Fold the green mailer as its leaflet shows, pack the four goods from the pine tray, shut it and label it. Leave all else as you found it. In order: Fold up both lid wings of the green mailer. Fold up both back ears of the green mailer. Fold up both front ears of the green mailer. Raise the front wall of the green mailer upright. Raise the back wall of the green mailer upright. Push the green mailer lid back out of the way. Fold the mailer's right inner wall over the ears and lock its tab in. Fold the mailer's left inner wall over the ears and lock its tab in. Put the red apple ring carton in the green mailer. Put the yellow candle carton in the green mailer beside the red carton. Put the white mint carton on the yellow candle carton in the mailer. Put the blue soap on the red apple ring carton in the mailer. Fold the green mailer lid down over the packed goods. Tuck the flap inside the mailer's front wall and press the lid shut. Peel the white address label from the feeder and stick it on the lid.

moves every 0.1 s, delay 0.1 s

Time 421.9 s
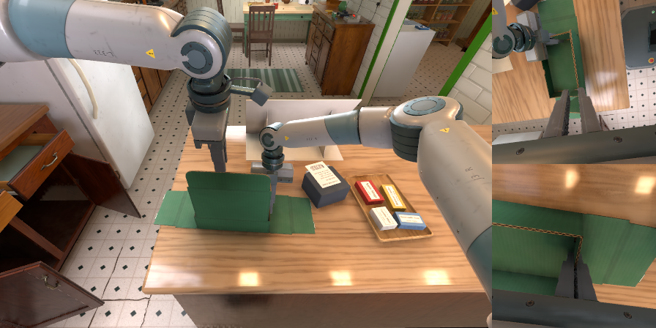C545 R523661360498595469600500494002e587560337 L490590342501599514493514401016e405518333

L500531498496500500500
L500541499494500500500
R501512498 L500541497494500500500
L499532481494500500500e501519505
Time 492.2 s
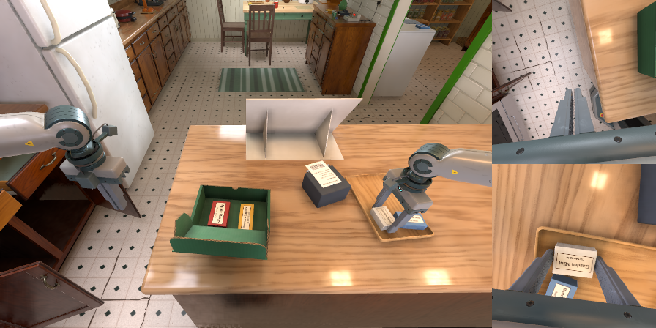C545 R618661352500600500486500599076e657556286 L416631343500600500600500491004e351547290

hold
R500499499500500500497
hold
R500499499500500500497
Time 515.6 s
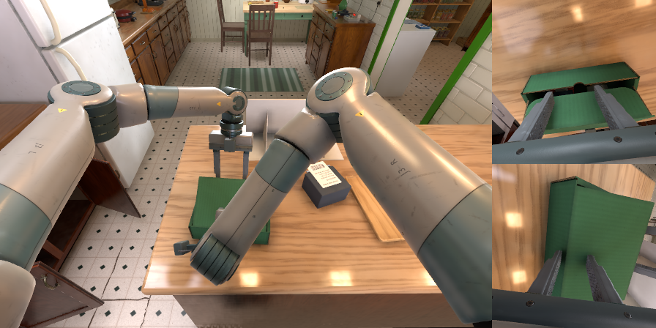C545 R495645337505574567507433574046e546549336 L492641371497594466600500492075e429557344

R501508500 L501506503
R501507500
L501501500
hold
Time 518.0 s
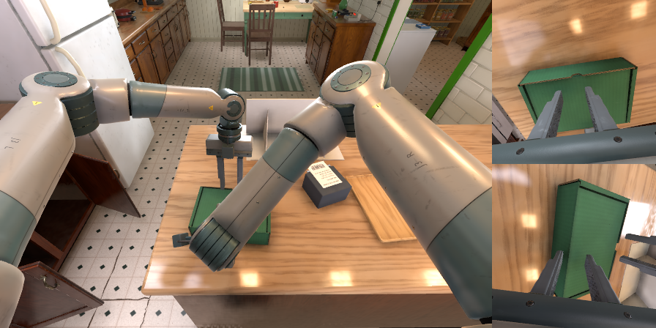C545 R495639333504586551507449585041e557539336 L494634367503598478600495492042e418549341

R499460493486525507500e521476497 L553497525514503467500
R499477497488537508500 L560511530515504461500
R499493499489545510500 L562515532515503459500
R500502500490549512500 L564516532515503458500
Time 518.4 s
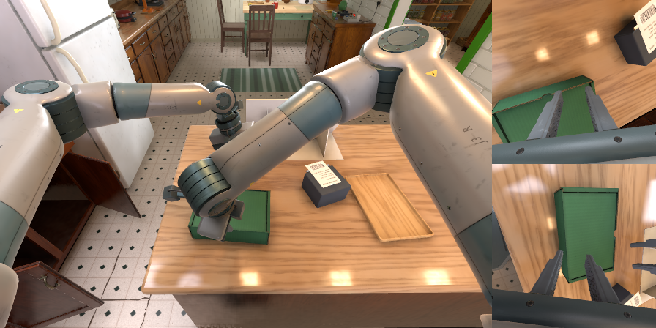C545 R495626331510594532541467585041e563534337 L513633376542591493589458483042e411562340

R501504499492550513500 L563515531514503458500
R502503498495548513500e519518502 L561514529513503459500
R502503498497545513500 L556513528511502461500
R501503498499540512500 L549513525510501465500
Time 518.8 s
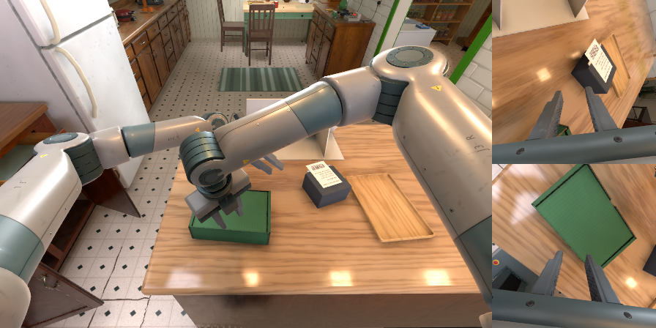C545 R495628330509598516587484546041e570541337 L536638387581559502556423470042e416592333

R500503499500536511500 L543512522508501470500
R500502499501532510500 L539511519507501473500
R501502499501527508500 L534510515506500477500
R501501499500517505500 L522507508503500485500
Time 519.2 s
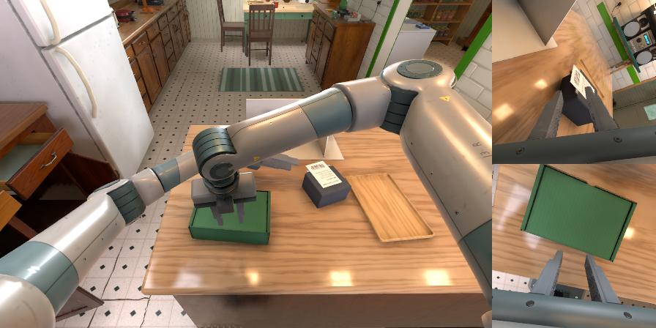C545 R495629331502599514600498502041e575546337 L551642396597525503524411461042e438614326

hold
L502500499501499498500
hold
hold
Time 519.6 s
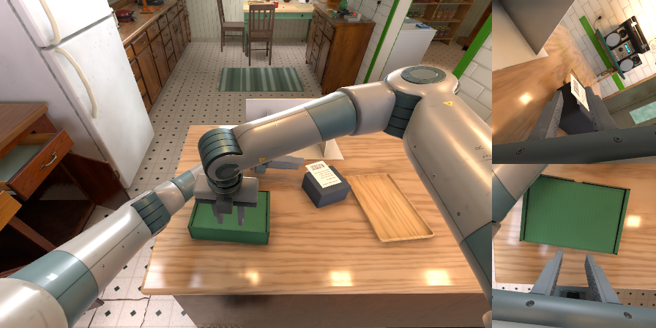C545 R495629331500599513600501492041e576547337 L555643398599515504516410459042e442616324

L500499499500500500500
L501499499
L510498499
L521497498
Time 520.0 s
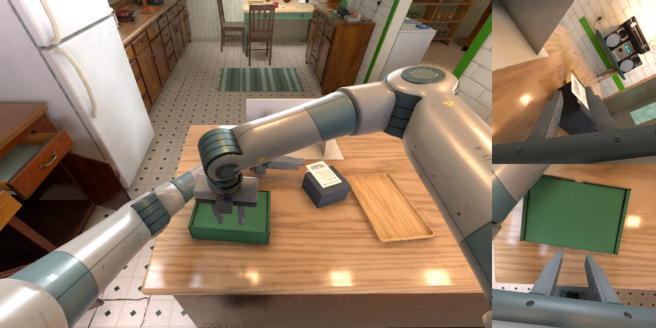C545 R495629331500599513600501492041e576547337 L555643398599515504516410459042e444616324

R500499498 L528496498
L529496499
L521497500
hold
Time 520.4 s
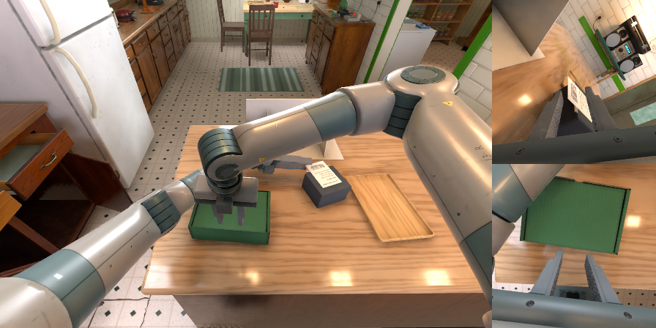C545 R495629331501599513600501492041e576547337 L564642398599515504515410459042e452614326

L502499499
hold
hold
hold
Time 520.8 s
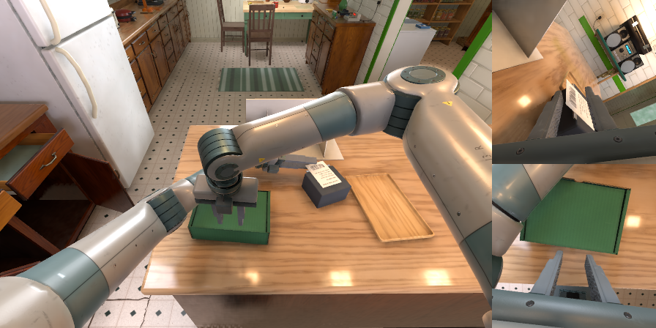C545 R495629330500599513600501492041e576547337 L566642398599515504516410459042e453614326

hold
hold
L499498498
hold
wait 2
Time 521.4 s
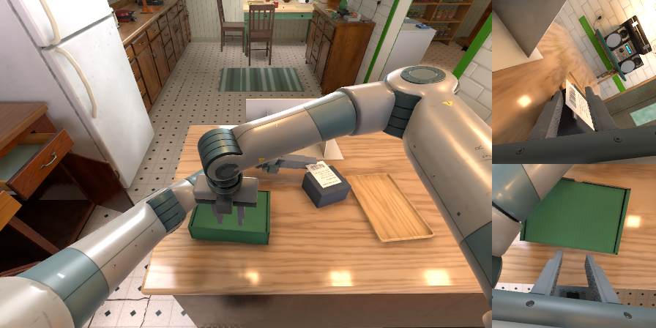C545 R495629331500599513600501492041e576547337 L566642398599515504516410459042e453614326

L500498498500500500460
L500498498500500500460
L500499498500500500476
hold
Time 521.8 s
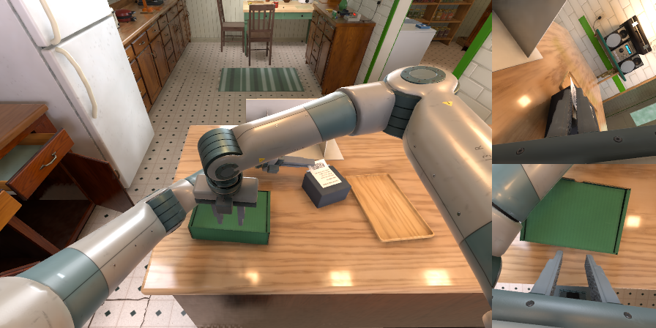C545 R495629331500599513600501492041e576547337 L566642398599515504516410459000e453614326

L499496499
L499482499
L499466499
L497457498
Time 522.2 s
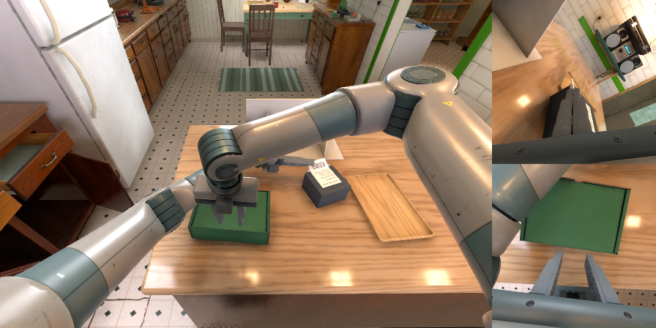C545 R495629331500599513600501492041e575547337 L566639398599515504516410459000e449613327

L490460493500501500500
L471472485500504500500
L453485476500508499500
L442494471500510499500
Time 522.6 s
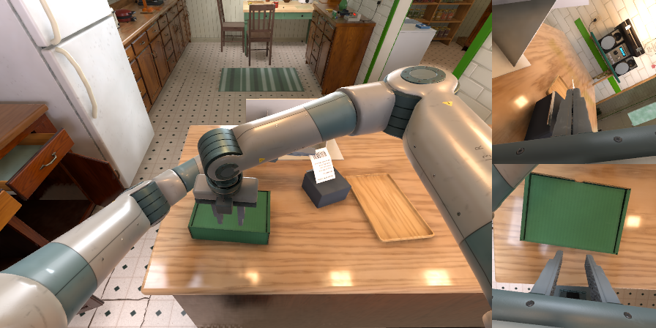C545 R494629330500599513600501492041e575547337 L559626395599516502515410459000e435610328

L439498469500510499500
L438499469500510500500
L439499469500511500500
L439500469500511500500
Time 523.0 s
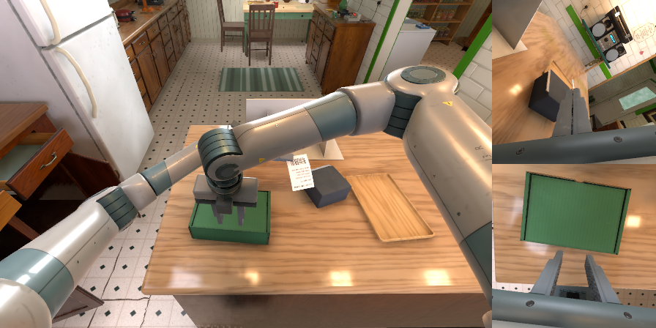C545 R495629330500599513600501492041e576547337 L537625384598515490510410457000e417612323

L440500469500511499500
L439500469500511499500
L439500470500511499500
L439499470500511500500
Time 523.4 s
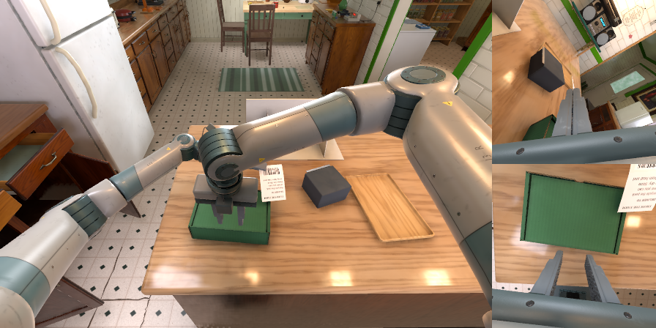C545 R495629331500599513600501492041e576547337 L515626374596515478504410456000e401611316

L440500469500511500500
L440499469500511500500
L446500472500510499500
L465499482
